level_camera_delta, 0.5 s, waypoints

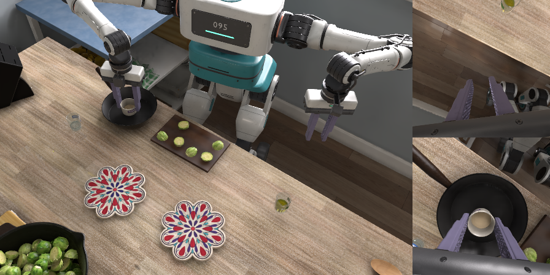R -241 933 902, 0 100 0, 98 0 -20, 54. L 352 850 711, 0 100 0, -100 0 4, 35. Base. Camera 978, 2 77 63, 100 -3 0

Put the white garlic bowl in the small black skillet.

R502511501500500500512 L500500500
